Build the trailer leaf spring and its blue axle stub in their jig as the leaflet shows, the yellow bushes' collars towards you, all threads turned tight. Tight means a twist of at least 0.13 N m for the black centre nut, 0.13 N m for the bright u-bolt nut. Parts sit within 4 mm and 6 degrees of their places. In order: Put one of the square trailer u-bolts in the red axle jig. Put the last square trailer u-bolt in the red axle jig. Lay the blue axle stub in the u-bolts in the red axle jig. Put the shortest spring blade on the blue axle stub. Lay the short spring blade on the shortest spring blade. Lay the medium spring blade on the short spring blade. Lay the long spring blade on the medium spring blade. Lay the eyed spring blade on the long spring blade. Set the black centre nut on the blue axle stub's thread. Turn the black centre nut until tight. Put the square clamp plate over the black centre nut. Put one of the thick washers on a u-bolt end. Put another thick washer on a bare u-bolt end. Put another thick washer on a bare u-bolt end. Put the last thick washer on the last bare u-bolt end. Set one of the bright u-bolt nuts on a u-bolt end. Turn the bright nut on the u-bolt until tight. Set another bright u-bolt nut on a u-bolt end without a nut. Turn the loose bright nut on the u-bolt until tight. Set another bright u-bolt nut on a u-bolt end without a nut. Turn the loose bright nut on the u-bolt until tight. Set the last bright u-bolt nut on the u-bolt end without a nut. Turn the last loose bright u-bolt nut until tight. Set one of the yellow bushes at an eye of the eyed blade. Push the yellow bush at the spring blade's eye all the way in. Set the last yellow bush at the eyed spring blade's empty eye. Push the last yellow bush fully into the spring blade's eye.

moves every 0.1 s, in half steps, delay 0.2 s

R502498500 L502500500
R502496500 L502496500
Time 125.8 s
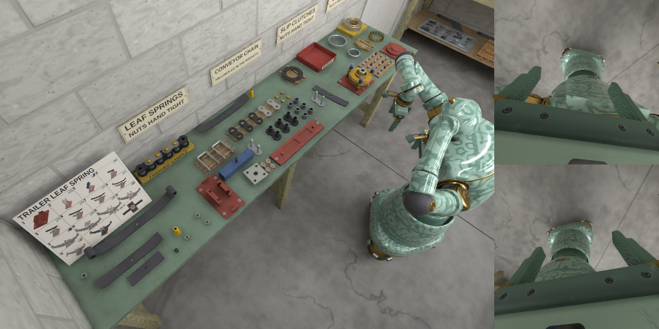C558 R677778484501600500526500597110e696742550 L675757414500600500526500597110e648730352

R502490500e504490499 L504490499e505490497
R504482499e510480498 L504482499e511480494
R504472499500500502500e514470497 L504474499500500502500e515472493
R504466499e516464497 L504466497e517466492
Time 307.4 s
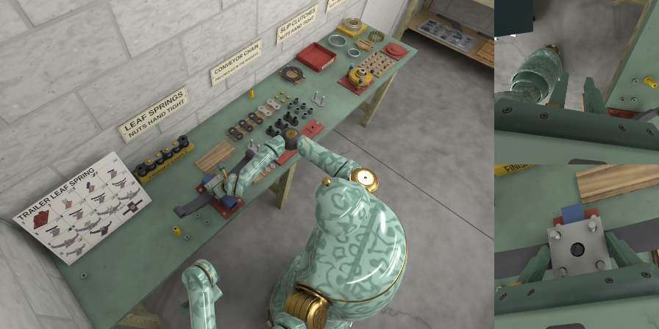C558 R467793401456579543572502569090e545738424 L471760286499600500431500572027e489718216

R502462500500500500500
R504428499495506497500
R506406501488514492500
R511394504483520487500
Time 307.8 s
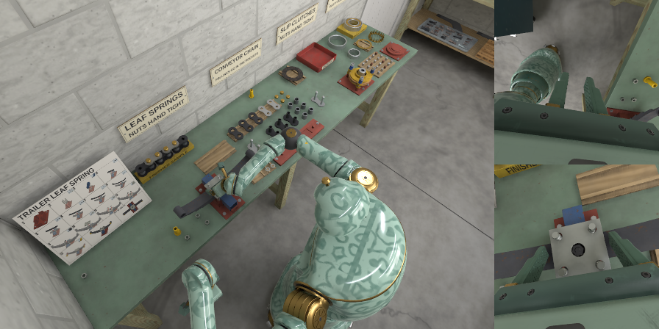C558 R467788401457579543573502569100e545733424 L471760286499600500431500572027e489718216

R522400508481522486500
R548422525480524484500
R572448542478524484460
R587476553479522486460
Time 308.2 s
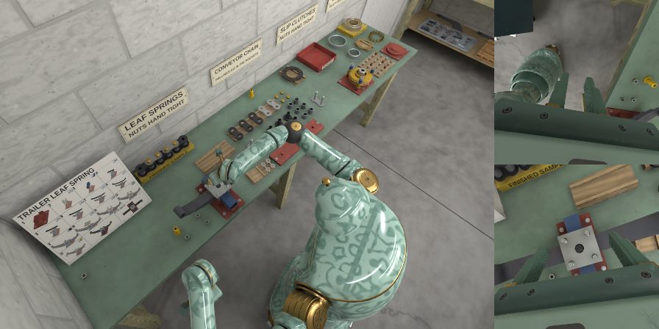C558 R471767402470588538581503558100e547720423 L471760286499600500431500572027e489718216

R594494558481522488460
R598504559481522490471
R598504559481520490500
R599504561479520490500
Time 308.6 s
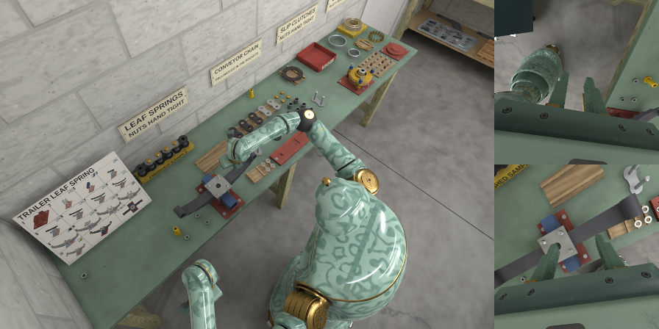C558 R488763413484595528590503544033e562715435 L471760286499600500431500572027e490718216

R597504561479522490500
R596512557478522492500
R593522554476524493500
R586540549474526491500
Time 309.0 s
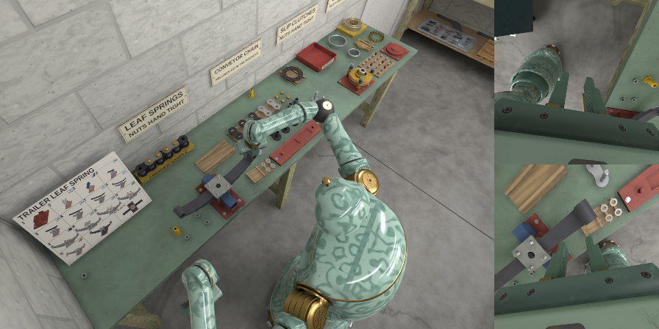C558 R508763425492598515595503530030e581717445 L471760286499600500431500572027e490718216

R572560540474526491500
R550582526474524495500
R533598513475524497500
R517606505477524497500
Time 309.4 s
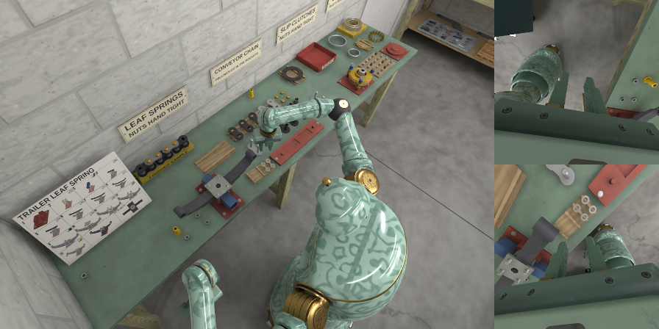C558 R524773435498600498599502512030e596725450 L471760286499600500431499572027e490718216

R506608499477522499500
R501602496480518500500
R501590494484516501500
R501564496490510502500
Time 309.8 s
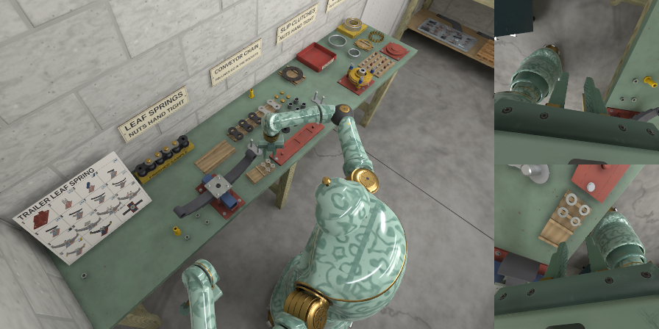C558 R526795436498598481600501496030e599736451 L471760286499600500431499572027e489718216

R500540498
R500518498498502502500
hold
R500498500500500500500
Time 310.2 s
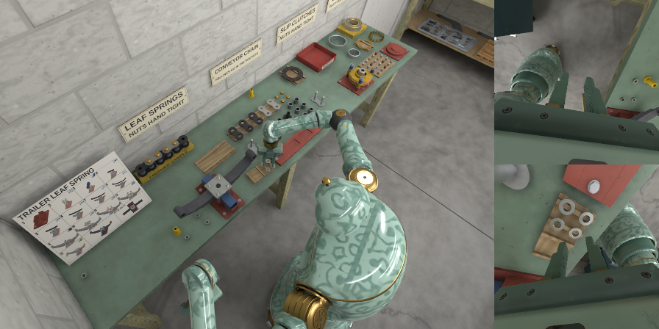C558 R526807435496597475599501490030e599741451 L471760286499600500431499572027e489718216

hold
hold
R502506500502494500500
R502512498502490500500
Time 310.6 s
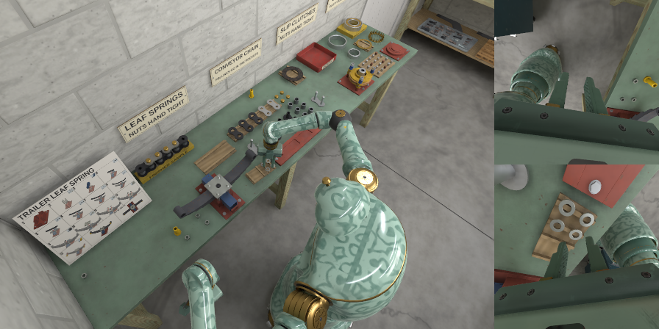C558 R526807435496597474599501489030e599741451 L471760286499600500431500572027e489718216

R499522494500488500500
R498528492500488500500
R501528494
R501520496
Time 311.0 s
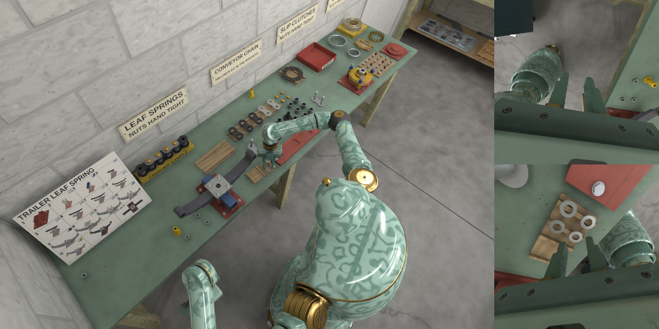C558 R526811435498597475600501496030e597742451 L471760286499600500431500572027e489718216

R501510496
hold
R500500500
R500500500500500500470
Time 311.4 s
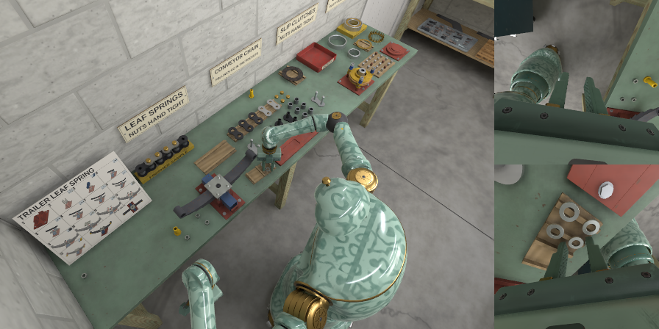C558 R526815434498597475600501498030e596744451 L471760286499600500431500572027e489718216

hold
R502498500
hold
hold
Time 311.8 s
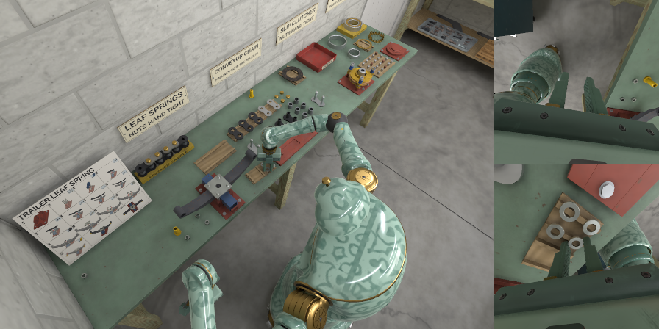C558 R526815434498597475600501498023e596744451 L471760286499600500431500572027e489718216

hold
R507488492
R514470487
R510438490500502500500
R505410495500506500500
R500394498500506500500
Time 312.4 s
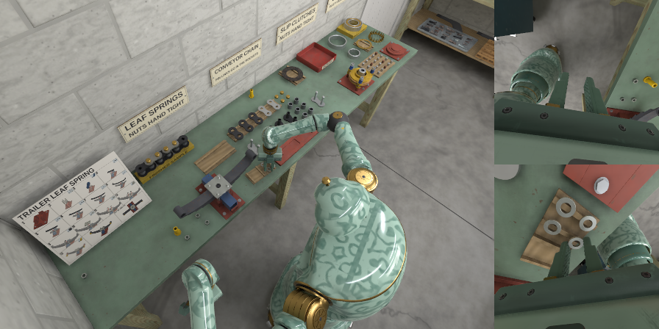C558 R527811432498597475600501498023e599741451 L471760286499600500431500572027e489718216

R500390498500506500500
R495392497500508500500
R486394493500508498500
R466402483500508498500
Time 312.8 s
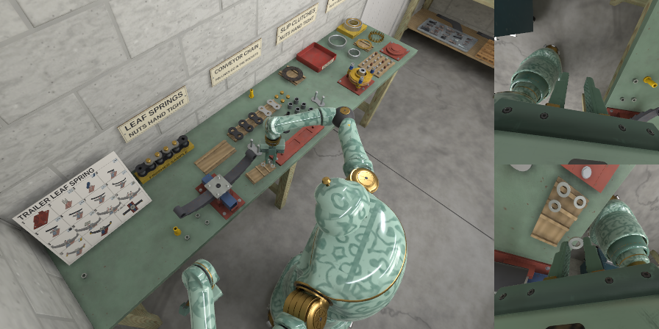C558 R528789432496597475600502493023e601733451 L471760286499600500431500572027e489718216

R445416473500508500500
R425440465500508500500
R412460459500508500500
R405480455500508502500
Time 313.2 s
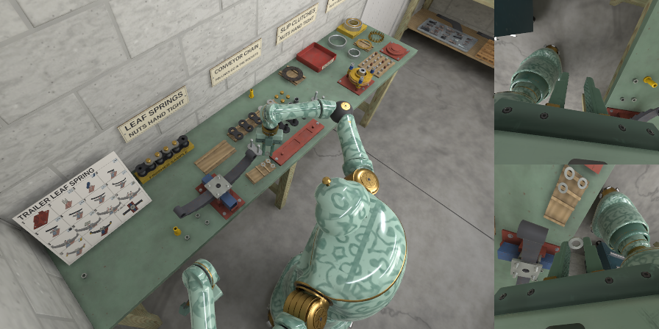C558 R520770427496597475599501488023e591724449 L471760286499600500431500572027e489718216

R402494453500508502500
R402500453498508502500
R402502453498508502500
R400500454500508502500
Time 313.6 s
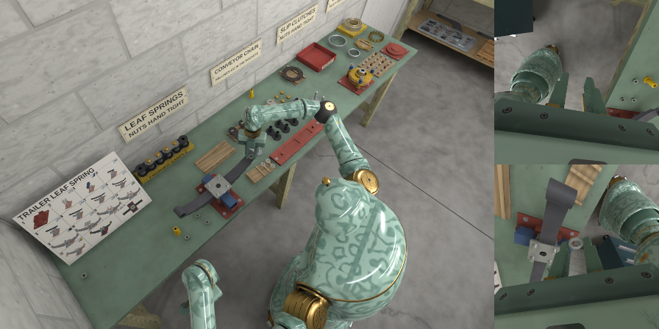C558 R500766418495597475598500482023e571720441 L471760286499600500431500572027e489718216

R400500454500506502500
R400502454500506502500
R403508455501508504500
R407524458503508504500
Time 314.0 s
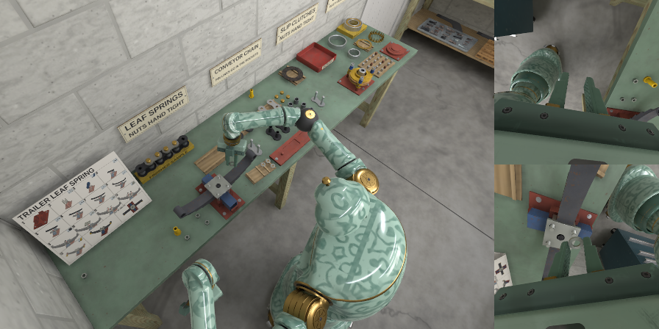C558 R479766408494597475597500478023e551720428 L471760286499600500431500572027e489718216

R416544462502508502500
R439566472500508502500
R462576484500508502500
R483564497
